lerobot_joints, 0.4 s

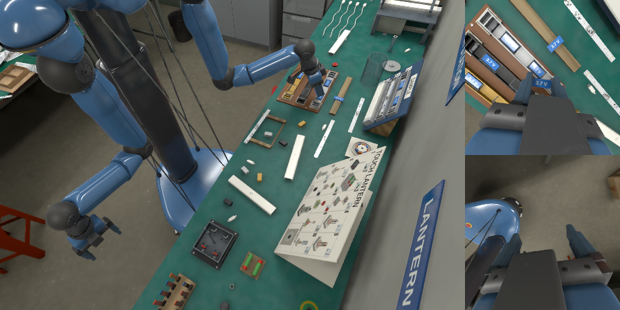R joints 72 -11 127 0 -113 -72, 166 -483 68, 1 -5 -100, 0 -100 5, 94. L joints 39 1 112 -2 -91 5, 413 489 68, 27 25 -93, 69 -73 0, 40. Torso joints 599. Base. Camera 727 -350 908, -41 37 -83, 78 61 -12
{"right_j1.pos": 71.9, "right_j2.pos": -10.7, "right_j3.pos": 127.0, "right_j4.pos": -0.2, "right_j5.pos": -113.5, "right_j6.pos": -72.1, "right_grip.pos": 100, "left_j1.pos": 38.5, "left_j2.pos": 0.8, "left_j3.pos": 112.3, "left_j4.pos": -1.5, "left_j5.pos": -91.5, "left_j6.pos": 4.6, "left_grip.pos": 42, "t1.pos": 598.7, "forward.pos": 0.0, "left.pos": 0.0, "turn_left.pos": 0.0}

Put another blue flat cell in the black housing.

{"right_j1.pos": 71.9, "right_j2.pos": -10.7, "right_j3.pos": 127.0, "right_j4.pos": -0.2, "right_j5.pos": -113.4, "right_j6.pos": -72.0, "right_grip.pos": 100, "left_j1.pos": 52.8, "left_j2.pos": -1.7, "left_j3.pos": 113.0, "left_j4.pos": 13.8, "left_j5.pos": -94.1, "left_j6.pos": -37.1, "left_grip.pos": 34, "t1.pos": 598.7, "forward.pos": 0.2, "left.pos": 0.1, "turn_left.pos": 0.0}
